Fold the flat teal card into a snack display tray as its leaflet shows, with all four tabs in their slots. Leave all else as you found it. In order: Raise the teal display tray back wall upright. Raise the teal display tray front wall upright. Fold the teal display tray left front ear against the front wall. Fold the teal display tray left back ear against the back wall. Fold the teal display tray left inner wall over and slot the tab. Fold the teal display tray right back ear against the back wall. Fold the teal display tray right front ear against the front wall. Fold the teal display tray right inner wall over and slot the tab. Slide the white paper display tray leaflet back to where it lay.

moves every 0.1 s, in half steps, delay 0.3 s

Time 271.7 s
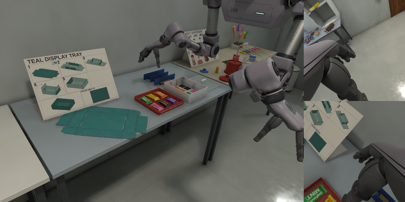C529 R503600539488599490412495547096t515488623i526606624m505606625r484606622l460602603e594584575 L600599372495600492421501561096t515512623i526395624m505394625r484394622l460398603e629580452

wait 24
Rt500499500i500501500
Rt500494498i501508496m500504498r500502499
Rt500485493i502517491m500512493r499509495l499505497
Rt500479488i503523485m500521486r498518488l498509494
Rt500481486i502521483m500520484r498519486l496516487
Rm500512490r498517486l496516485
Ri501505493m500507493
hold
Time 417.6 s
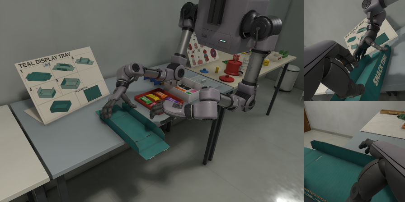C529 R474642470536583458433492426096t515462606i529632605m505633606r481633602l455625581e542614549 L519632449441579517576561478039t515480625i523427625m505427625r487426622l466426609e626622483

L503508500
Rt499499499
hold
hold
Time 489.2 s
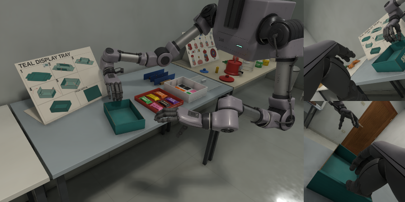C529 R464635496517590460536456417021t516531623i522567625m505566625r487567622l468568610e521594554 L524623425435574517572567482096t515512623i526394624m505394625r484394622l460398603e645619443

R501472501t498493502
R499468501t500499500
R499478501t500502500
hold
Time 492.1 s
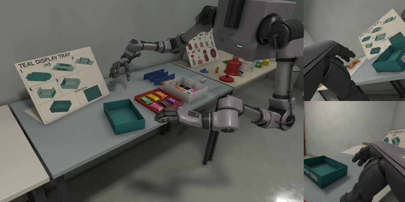C529 R464623541515570430432456441079t514500624i525594625m505594625r485594622l462593607e547592619 L525623425435574517572567482096t515512623i526394624m505394625r484394622l460398603e645619443

R473512532496530482500
R470514529496530482500
R468516528495530480500
R468516528495530480500
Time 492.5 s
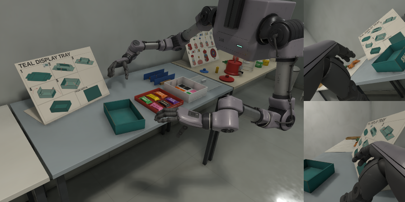C529 R458625548509566425414466461079t514500624i525594625m505594625r485594622l462593607e550589623 L525623425435575517572567482096t515512623i526394624m505394625r484394622l460398603e645619443

R468514528496530482500
R467514526498532480500
R464516515498532480500
R460518499496526484500
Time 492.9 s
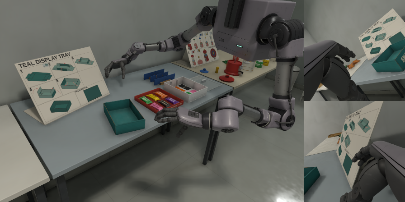C529 R451628554501562421404479482079t514500624i525594625m505594625r485594622l462593607e551591622 L525623424435575517572567482096t515512623i526394624m505394625r484394622l460398603e645619443

R464518477497516489500
R468514458499508496500
R471512450
R475510451
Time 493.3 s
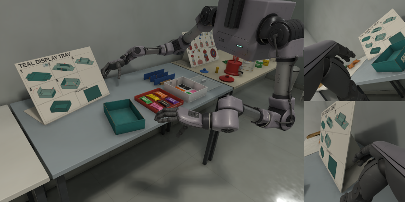C529 R443631557493560420400492503079t514500624i525594625m505594625r485594622l462593607e550599613 L525623425435575517572567482096t515512623i526394624m505394625r484394622l460398603e645619443

R485506470
hold
hold
R501500501
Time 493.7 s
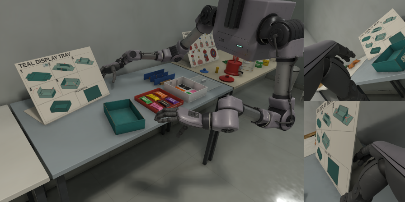C529 R437634546492560420400493505079t514500624i525594625m505594625r485594622l462593607e546604601 L525623424435575517572567482096t515512623i526394624m505394625r484394622l460398603e645619443

R501498499
R510494493
R520490489
R529494486500504500500
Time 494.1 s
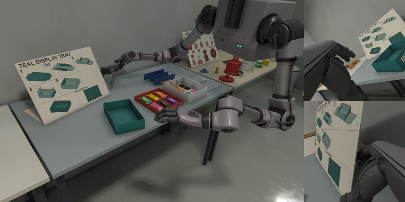C529 R437634546492560420400493505079t514500624i525594625m505594625r485594622l462593607e546604601 L525623425435574517572567482096t515512623i526394624m505394625r484394622l460398603e645619443

R533498485499508501500
R534502487497508503500
R534502487497508503500
R533502488499510501500
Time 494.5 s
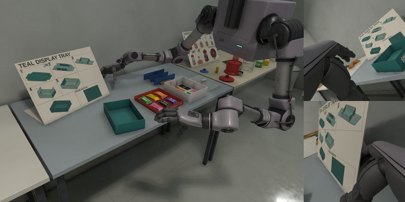C529 R441632544490560421401493507079t514500624i525594625m505594625r485594622l462593607e552607602 L524623425435574517572567482096t515512623i526394624m505394625r484394622l460398603e645619443

R534502487499510501500
R534502487497508503500
R534502487497508503500
R534502487497508503500
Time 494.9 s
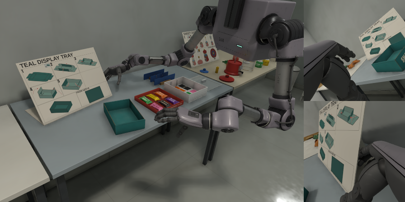C529 R448633541483559421401491514080t514500624i525595625m505594625r485594622l462593607e560611601 L524623425435574517572567482096t515512623i526394624m505394625r484394622l460398603e645619443

R531502486497508500500i500499501
R519502493497506500500
hold
R500500500i500498500
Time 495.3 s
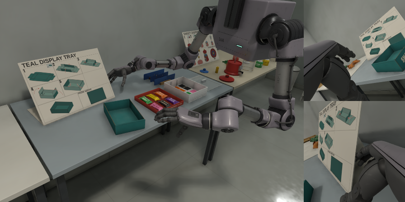C529 R456633539477557421403490520080t514500624i525595625m505594625r485594622l462593607e569614598 L525623425435575517572567482096t515512623i526394624m505394625r484394622l460398603e645619443

hold
R503500503i500500499
R512496519
R525486534i500501500
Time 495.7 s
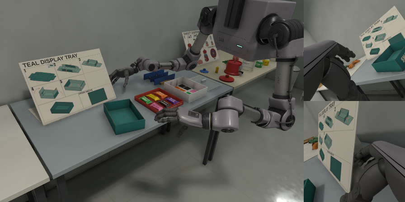C529 R457633538476556421403490523079t514500624i525593626m505594625r485594622l462593607e570614598 L524623425435574517572567482096t515512623i526394624m505394625r484394622l460398603e645619443

R532470536
R535452528
R534434512
R531424503
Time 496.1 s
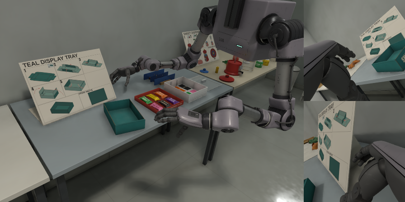C529 R461631543476557421403490523079t514500624i525594625m505594625r485594622l462593607e573610608 L525623424435574517572567482096t515512623i526394624m505394625r484394622l460398603e645619443

R530422499
R528424501
R517454500
R506484500
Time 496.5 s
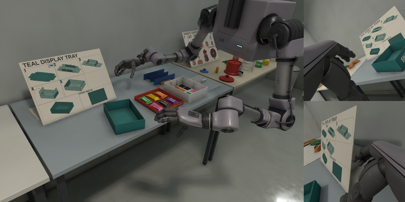C529 R468616545476557421403490523079t514500624i525594626m505594625r485594622l462593607e573600622 L525623424435574517572567482096t515512623i526394624m505394625r484394622l460398603e645619443

R500498497
hold
hold
hold
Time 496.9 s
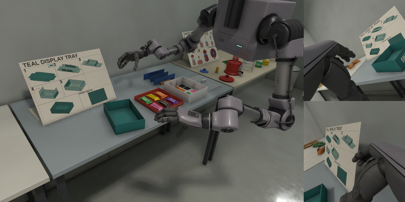C529 R471608545476557421403490522079t514500624i525594626m505594625r485594622l462593607e571593628 L525623425435574517572567482096t515512623i526394624m505394625r484394622l460398603e645619443

hold
hold
hold
hold
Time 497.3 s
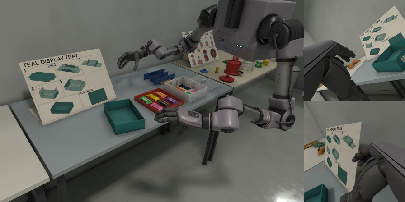C529 R471608545476557421403490522079t514500624i525594626m505594625r485594622l462593607e571593628 L525623425435574517572567482096t515512623i526394624m505394625r484394622l460398603e645619443

hold
hold
hold
hold
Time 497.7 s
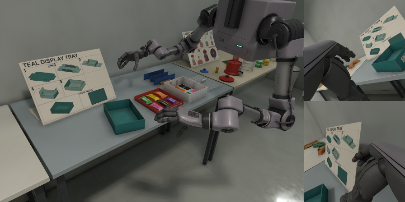C529 R471608545476556421403490522079t514500624i525594626m505594625r485594622l462593607e571593628 L525623425435574517572567482096t515512623i526394624m505394625r484394622l460398603e645619443

hold
hold
hold
hold
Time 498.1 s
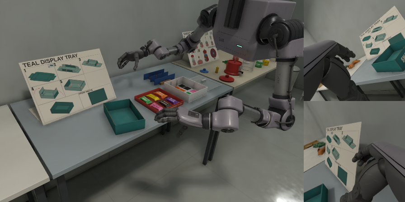C529 R471608545476556421403490522079t514500624i525594626m505594625r485594622l462593607e571593628 L525623424435575517572567482096t515512623i526394624m505394625r484394622l460398603e645619443

done
